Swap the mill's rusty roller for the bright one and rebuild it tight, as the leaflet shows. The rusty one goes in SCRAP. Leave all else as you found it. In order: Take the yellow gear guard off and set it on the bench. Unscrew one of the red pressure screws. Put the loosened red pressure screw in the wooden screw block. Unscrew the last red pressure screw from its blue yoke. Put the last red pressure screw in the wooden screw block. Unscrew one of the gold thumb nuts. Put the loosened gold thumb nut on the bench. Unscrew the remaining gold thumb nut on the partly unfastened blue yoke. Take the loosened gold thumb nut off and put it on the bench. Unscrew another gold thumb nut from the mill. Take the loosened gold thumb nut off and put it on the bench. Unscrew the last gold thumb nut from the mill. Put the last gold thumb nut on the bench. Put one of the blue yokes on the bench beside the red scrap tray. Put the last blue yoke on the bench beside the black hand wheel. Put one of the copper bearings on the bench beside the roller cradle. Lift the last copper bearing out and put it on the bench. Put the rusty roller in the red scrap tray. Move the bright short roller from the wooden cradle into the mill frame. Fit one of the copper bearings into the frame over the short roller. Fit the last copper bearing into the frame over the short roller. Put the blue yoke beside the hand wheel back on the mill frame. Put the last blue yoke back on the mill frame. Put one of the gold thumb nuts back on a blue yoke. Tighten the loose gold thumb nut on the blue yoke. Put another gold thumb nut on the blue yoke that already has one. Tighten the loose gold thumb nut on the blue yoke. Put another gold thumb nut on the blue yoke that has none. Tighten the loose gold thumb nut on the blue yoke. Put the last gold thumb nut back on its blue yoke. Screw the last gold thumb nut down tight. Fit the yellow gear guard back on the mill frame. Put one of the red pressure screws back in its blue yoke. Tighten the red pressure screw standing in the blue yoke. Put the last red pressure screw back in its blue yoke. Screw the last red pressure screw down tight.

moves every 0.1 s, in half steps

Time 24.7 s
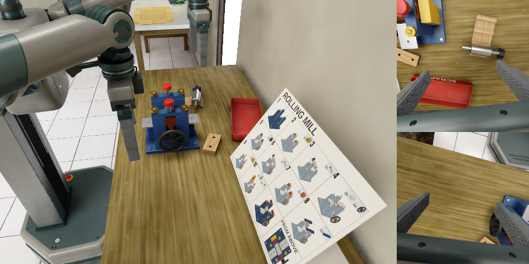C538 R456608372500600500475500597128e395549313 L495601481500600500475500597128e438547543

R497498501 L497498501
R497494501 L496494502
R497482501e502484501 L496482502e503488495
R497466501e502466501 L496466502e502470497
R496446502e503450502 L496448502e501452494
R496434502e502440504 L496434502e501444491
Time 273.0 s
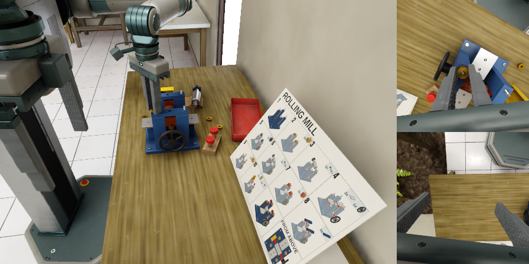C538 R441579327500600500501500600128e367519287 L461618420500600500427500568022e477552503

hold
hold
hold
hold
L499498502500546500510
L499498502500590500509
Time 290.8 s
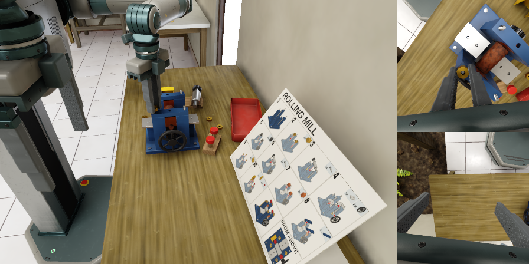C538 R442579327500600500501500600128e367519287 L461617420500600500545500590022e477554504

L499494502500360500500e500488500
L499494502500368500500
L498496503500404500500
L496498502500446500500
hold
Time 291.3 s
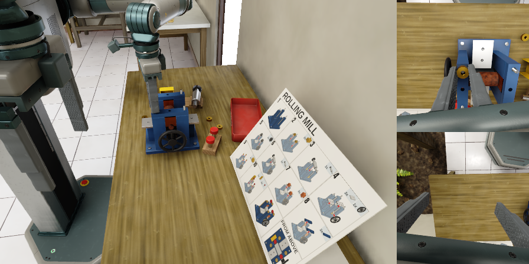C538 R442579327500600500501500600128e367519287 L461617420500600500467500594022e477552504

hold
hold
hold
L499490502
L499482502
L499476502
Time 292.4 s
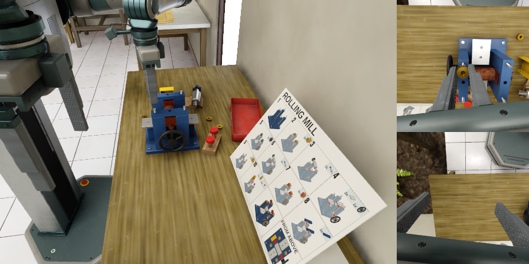C538 R442579327500600500501500600128e367519287 L461608419500600500474500597022e476547503

L491488467500610500500
L490506462500628500500
L485522462500638500500
L481532464498640499500
L478540469498642499500e497532461
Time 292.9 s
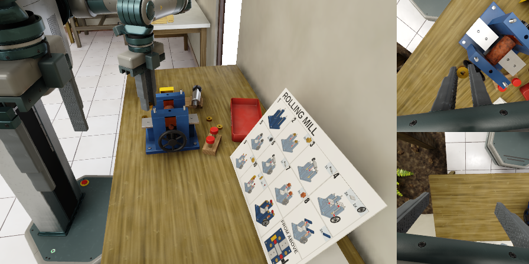C538 R442579327500600500501500600128e367519287 L459610411500600500560500580022e476550495

L476544473498642499500e496532467
L474548476498642499500e496532470
L473552480498642499500
L469556482500642500500
L464564486500642500500
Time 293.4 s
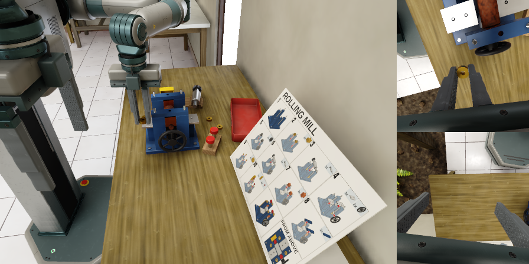C538 R442579327500600500501500600128e367519287 L454621406500600500600500492022e475557489

L462572490500642500500
L460578493498642499500
L458592497498642499500
L457604498498636499500e491552483
L462616501500616500500
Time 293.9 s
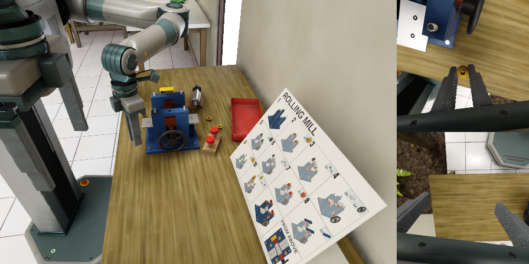C538 R442579327500600500501500600128e367519287 L446640405500600500548500412022e474568485

L468616503500592500500
L477600503500558500500
L487576502498530499500
L494554503
L498540503
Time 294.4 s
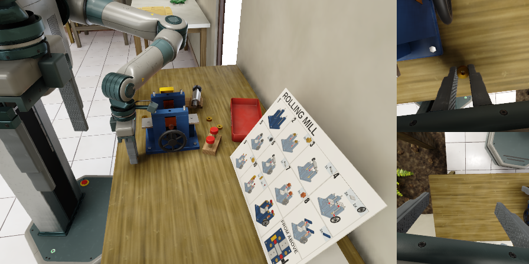C538 R442579327500600500501500600128e367519287 L443658405500600500516500401022e472578484

L498526503
L499512502500500500500
hold
hold
hold
L499498502
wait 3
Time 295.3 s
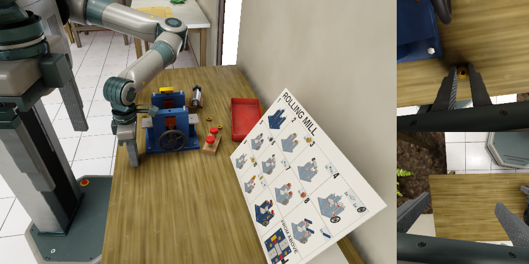C538 R442579327500600500501500600128e367519287 L443660405500600500516500401022e472580484

L499498502500500500511
hold
hold
hold
L497492501
L497474501
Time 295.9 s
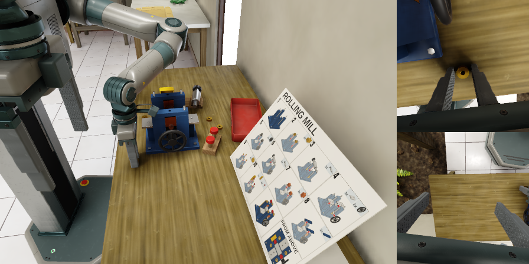C538 R442579327500600500501500600128e367519287 L443660405500600500516500401033e472580484

L497446505
L498412515
L502388529
L501374547
L505372563
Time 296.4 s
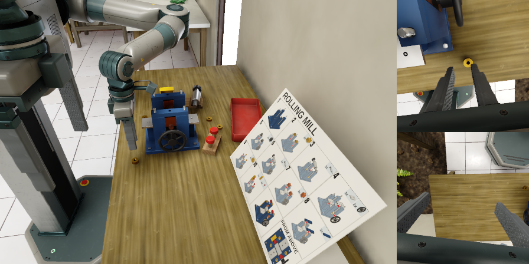C538 R442579327500600500501500600128e367519287 L443643408500600500516500401033e474569487

L511374578
L516378588500500500505
L527384594
L538392598
L551402601
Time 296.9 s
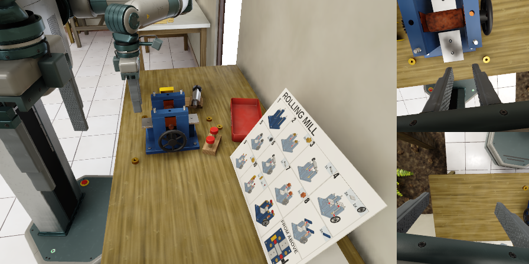C538 R442579327500600500501500600128e367519287 L447619425501600499516499401038e477554505

L567416601
L582438598
L592470589
L585516572
L567554552
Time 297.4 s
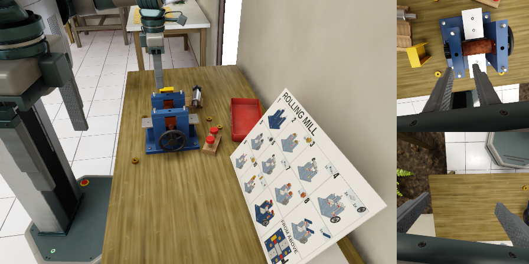C538 R442579327500600500501500600128e367519287 L464608444500600499516499401038e474549528

L540570530
L520564514e498538511
L504552505e500528500
L499540502
hold
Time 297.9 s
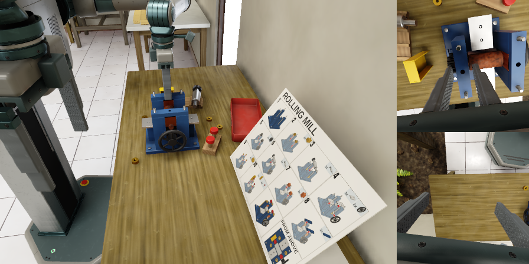C538 R442579327500600500501500600128e367519287 L469621447500600500516500401038e474556532

hold
hold
hold
L497500501500500500477
hold
hold
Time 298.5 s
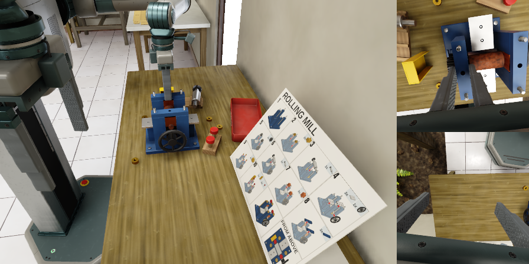C538 R442579327500600500501500600128e367519287 L469622447500600500516500401024e474557532

hold
L499496502
L499488502
L499480502
L497472501
L496468502
L496466502
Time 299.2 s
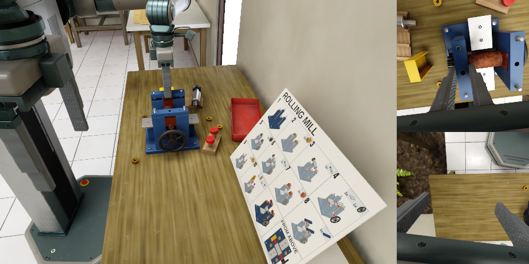C538 R442579327500600500501500600128e367519287 L469619447500600500516500401024e474555532

L498468503
L498468503
L499464502
L499456502
L503448506
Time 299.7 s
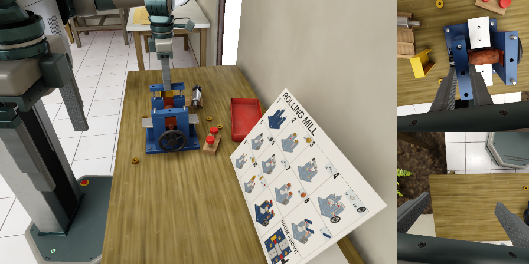C538 R442579327500600500501500600128e367519287 L469612447500600500516500401024e474551532

L517442523
L538452547
L564480578500500500500
L583516601
L595542612e469532595
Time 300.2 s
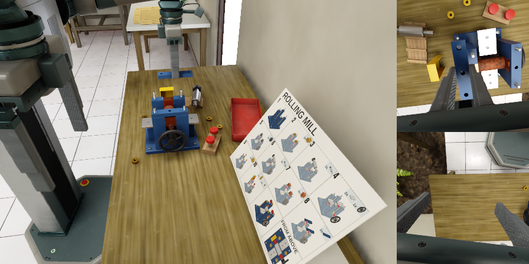C538 R442579327500600500501500600128e367519287 L478606457500600500516500401024e471549542

L596560615
L593568611
L591574607
L589578606
L589582606
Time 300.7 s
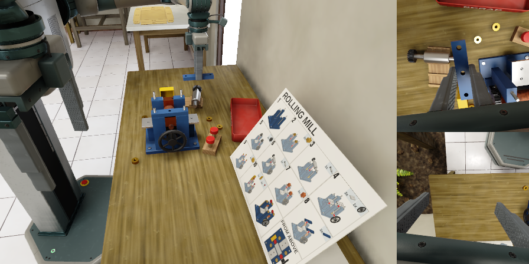C538 R442579327500600500501500600128e367519287 L497620480499600500516500401024e464558558

L588586604
L586592600e481540528
L583598596
L577602590
L569606581
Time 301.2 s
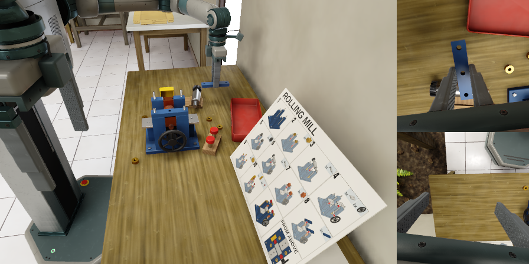C538 R442579327500600500501500600128e367520287 L515639500499600500516500401024e460567564

L554602566
L535586543
L518568522
L505550507
L501540503
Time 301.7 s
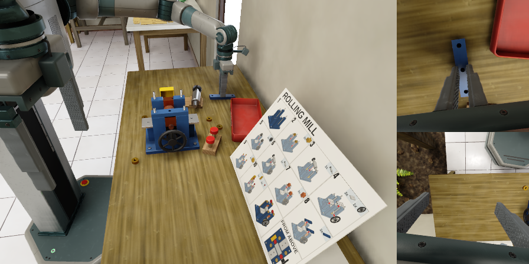C538 R442579327500600500501500600128e367520287 L522656509499600500516500401015e459575564

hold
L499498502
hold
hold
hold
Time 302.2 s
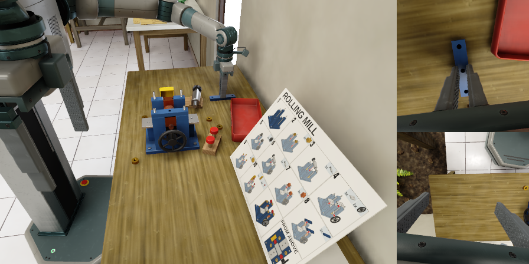C538 R442579327500600500501500600128e367519287 L523657509500600500516500401015e459576563

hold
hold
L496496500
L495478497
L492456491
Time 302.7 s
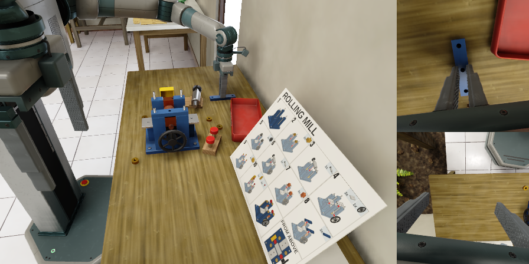C538 R442579327500600500501500600128e367520287 L523657509500600500516500401015e459576564

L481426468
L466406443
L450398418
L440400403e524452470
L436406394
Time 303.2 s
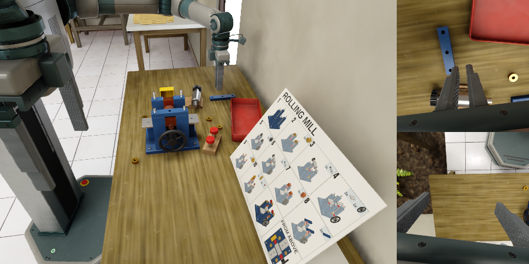C538 R442579327500600500501500600128e367520287 L517641499501600500516500401015e461568562

L433412388499500502523
L431418384499500502500
L429422383
L427426382
L428430380e536462417
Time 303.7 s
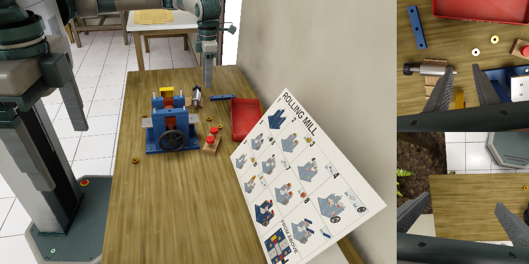C538 R442579327500600500501500600128e367519287 L502623473500600500516500401038e467560551

L426434377e535460407
L426438377e533458399
L422446375
L423452373
L422462370
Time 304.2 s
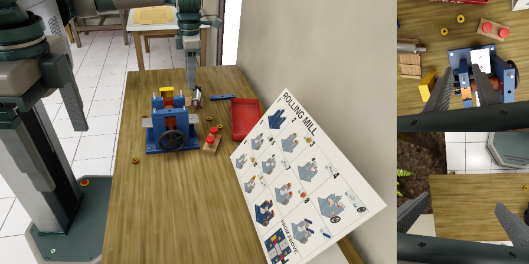C538 R442579327500600500501500600128e367520287 L488611447500600500516500401038e474552531

L421478372
L426508379
L435536396
L454556427
L474562462
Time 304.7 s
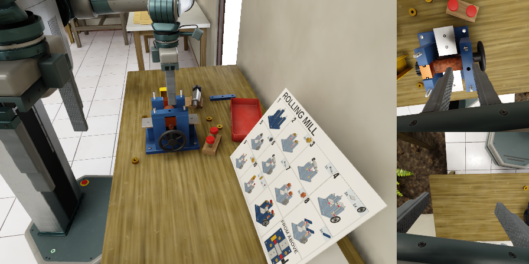C538 R442579327500600500501500600128e367519287 L474613423500600501516501401038e477553508

L489558487e502532485
L496550500
L497530501
hold
hold
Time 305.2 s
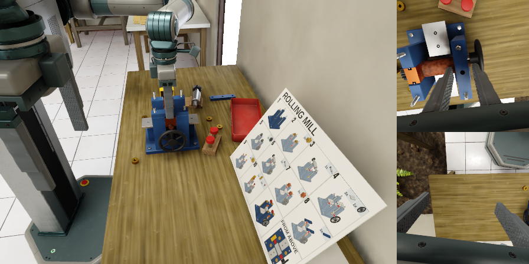C538 R442579327500600500501500600128e367519287 L473622422500600500516500401038e477558506

hold
L498498503
hold
L498498503500500500477
hold
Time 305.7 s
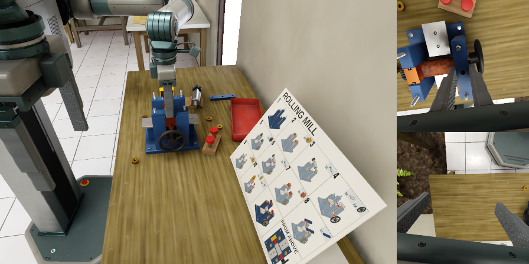C538 R442579327500600500501500600128e367519287 L473622422500600500516500401024e477558507

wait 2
L499494502
L499486502
L499478502
L497472501
L496470502
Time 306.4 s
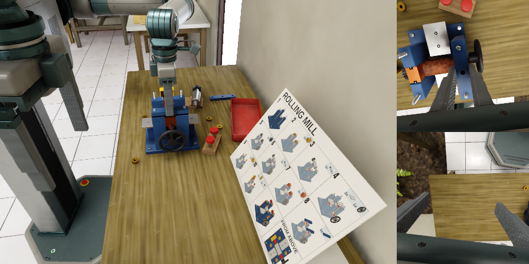C538 R442579327500600500501500600128e367519287 L473620422500600500516500401024e477557507

L496468502
L499470502
L499470502
L499466502
L496458502
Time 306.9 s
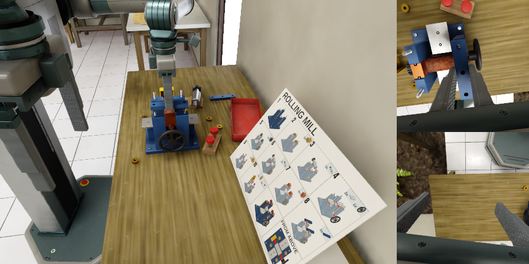C538 R442579327500600500501500600128e367519287 L473614421500600500516500401024e477553506

L502450497
L510442487
L529460466
L553494440
L567540423
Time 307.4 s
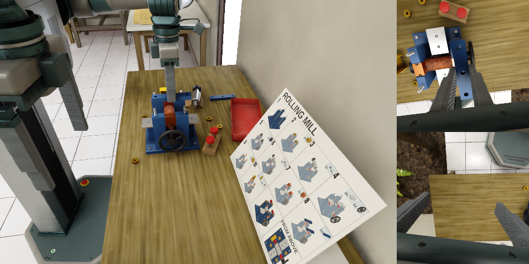C538 R441579327500600500501500600128e367519287 L477606417499600500516500401024e476549501

L572578419
L566604425
L556622438e489566427
L545634450
L535642463
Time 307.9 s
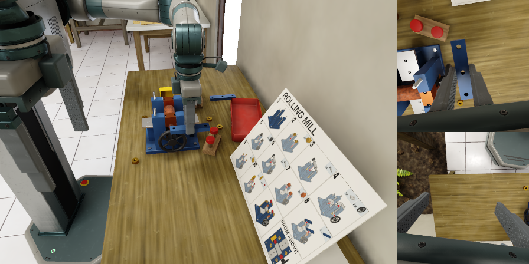C538 R442579327500600500501500600128e367519287 L490627402499600501516501401024e474560485

L525642473
L515636481
L508618491
L502592497
L499564502e490536490
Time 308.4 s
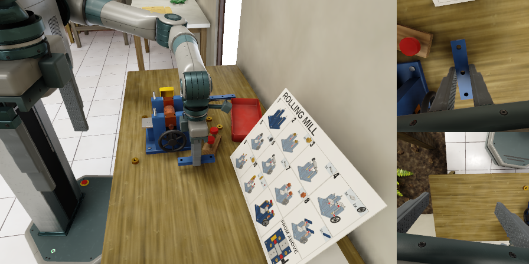C538 R442579327500600500501500600128e367519287 L494653398499600500516500401024e471576479

L499546502e492524491
L496532502e494516490
hold
hold
hold
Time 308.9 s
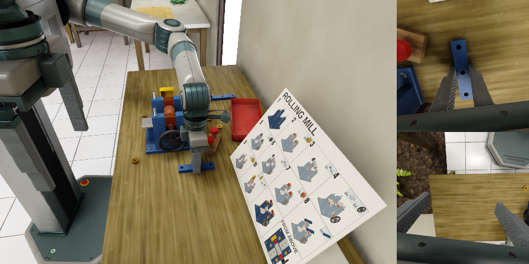C538 R442579327500600500501500600128e367519287 L494660398500600500516500401024e471579479

L499500502500500500512
hold
hold
hold
L496494502
L496478502
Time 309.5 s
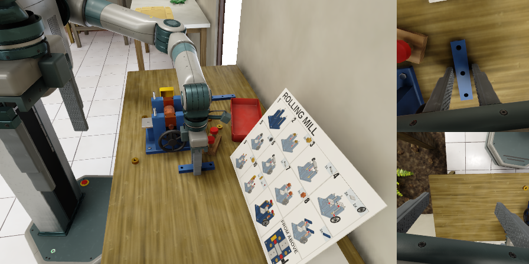C538 R442579327500600500501500600128e367519287 L494660398499600500516500401036e470579479

L500454504
L506422517
L514396536
L521384563
L526384584e523432580
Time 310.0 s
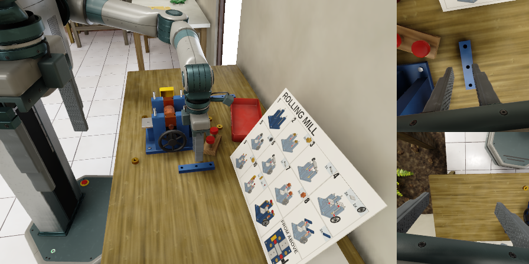C538 R442579327500600500501500600128e367519287 L495648401500600500516500401036e473571484

L523388601500500500500e521430595
L516392608
L503394612
L487396615
L466400612
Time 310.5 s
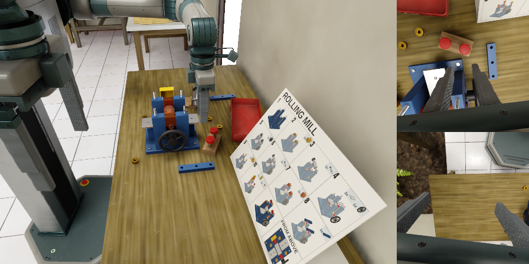C538 R442579327500600500501500600128e367519287 L499624423501600499516499401036e477558506

L444408609
L418420598e489452600
L396436588
L378468573
L372502558
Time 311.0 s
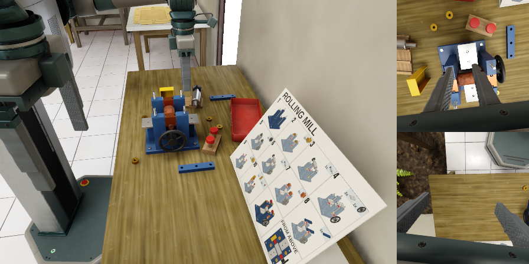C538 R442579327500600500501500600128e367519287 L483608442501600499516499401036e475549527

L395546539
L430576522
L462584510
L482574503
L492558502
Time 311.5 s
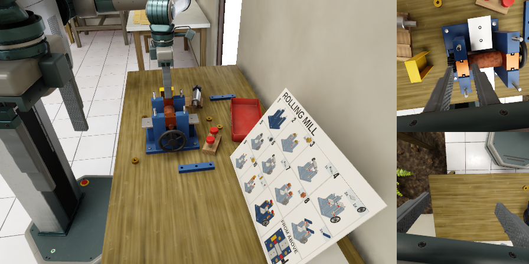C538 R442579327500600500501500600128e367519287 L469621447500600500516500401036e474557532

L496546502
L496530502
hold
hold
hold
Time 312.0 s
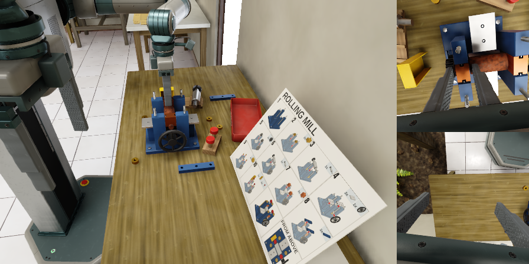C538 R442579327500600500501500600128e367519287 L469627447500600500516500401036e474561532

hold
L499498502500500500478
hold
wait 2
L497492501
L497482501
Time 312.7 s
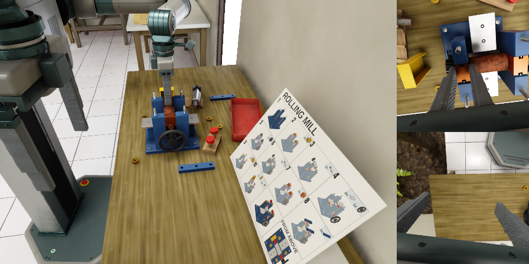C538 R442579327500600500501500600128e367519287 L469627447500600500516500401024e474561532

L497470501
L497462501
L498456503
L498456503
L498456503
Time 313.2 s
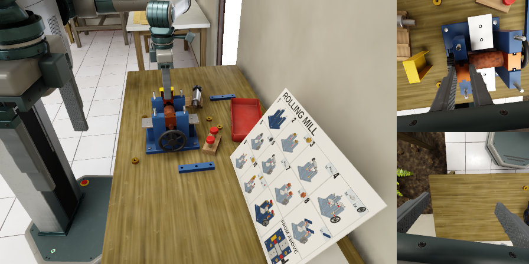C538 R442579327500600500501500600128e367519287 L469621447500600500516500401024e474557532

L499456502
L497450501e499462497
L497444501
L492436518
L481430545
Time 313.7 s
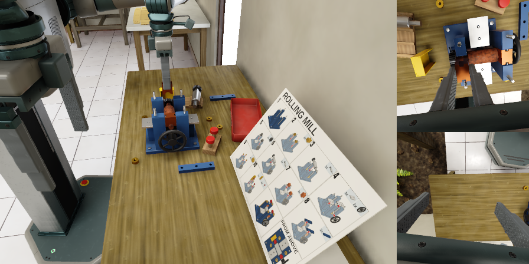C538 R442579327500600500501500600128e367519287 L469612447500600500516500401024e473550532

L469434582
L458450614
L449478632
L447508640
L447540636
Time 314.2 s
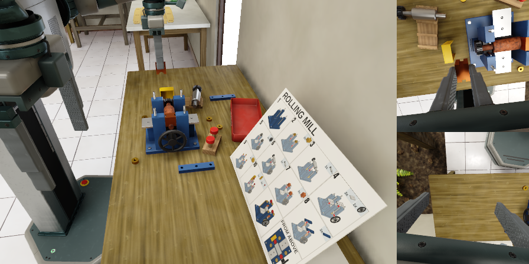C538 R442579327500600500501500600128e367519287 L461602469500600499516499401024e466546553

L452570624e435552626
Re506494501 L457598607e436566608
L465616588
L472632569
L479640553
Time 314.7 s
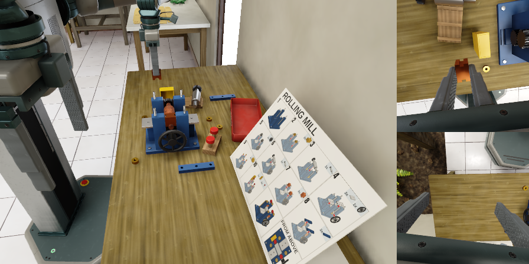C538 R442579327500600500501500600128e367519287 L453622490500600500516500401024e453560574

L484640537
L488634525
L492616514
L495590509
L496564502
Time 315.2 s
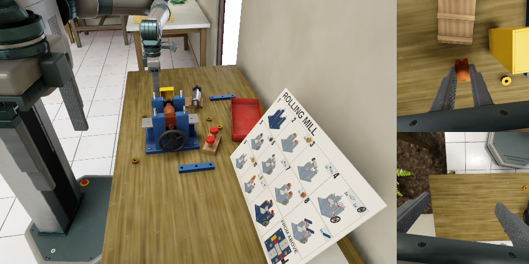C538 R442579327500600500501500600128e367519287 L451646495499600500516500401024e447577579

L497546501
L497532501
hold
hold
hold
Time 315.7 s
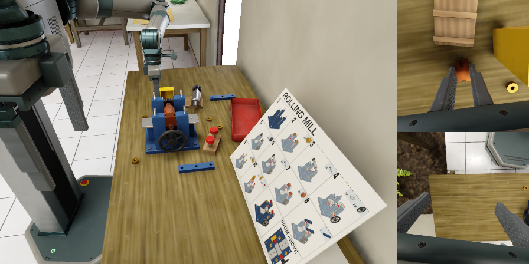C538 R442579327500600500501500600128e367519287 L451655495500600500516500401024e445581579

L499500502500500500510
hold
hold
hold
L497496501
L497476501
